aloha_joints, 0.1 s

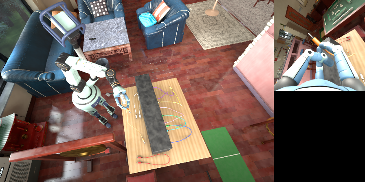R joints -16 6 96 -83 45 -92, 626 -8 514, 82 -49 -30, -33 3 -94, 13, tips 0 28 102, 7 4 146, -7 4 146. Torso joints 304. Base. Camera 916 -204 1254, -34 39 -86, 84 53 -9
[-0.279, 0.097, 1.669, -1.456, 0.790, -1.597, 0.09, 0.000, 0.028, 0.102, 0.007, 0.004, 0.146, -0.007, 0.004, 0.146, 0.304, 0.000, 0.000, 0.000]

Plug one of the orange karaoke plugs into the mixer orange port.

[-0.290, 0.071, 1.662, -1.539, 0.825, -1.536, 0.12, 0.000, 0.028, 0.102, -0.011, 0.003, 0.136, 0.011, 0.003, 0.136, 0.304, 0.000, 0.000, 0.000]
